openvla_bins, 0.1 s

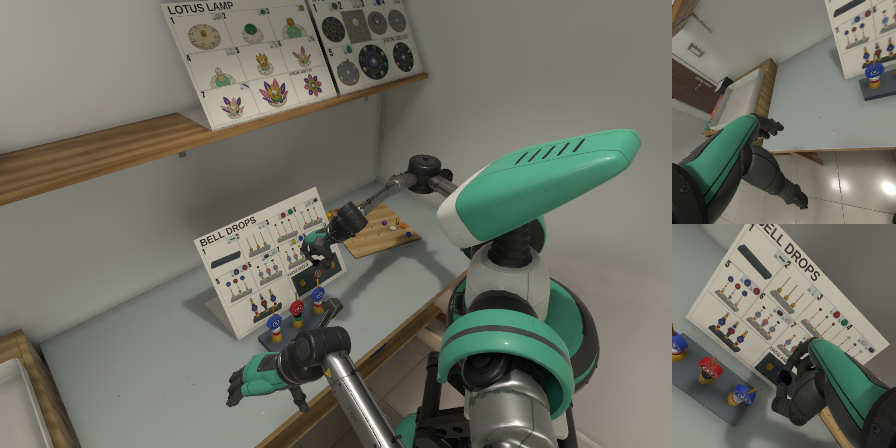R -53 115 1115, -1 83 56, -78 -36 52, 9, tips 18 30 106, 18 63 108, 6 45 62, -10 42 56, -22 42 51. L -113 307 707, 0 83 56, 95 17 -26, 96, tips 15 12 123, 21 -106 124, 4 -106 125, -13 -107 122, -28 -104 102. Base. Camera 883, 0 -83 -56

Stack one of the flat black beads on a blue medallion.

117 136 115 128 126 125 0 128 128 128 128 128 128 128 128 128 128 128 128 128 128 128 128 128 128 128 128 128 255 128 128 128 128 128 128 128 128 128 128 128 128 128 128 128 128 128 128
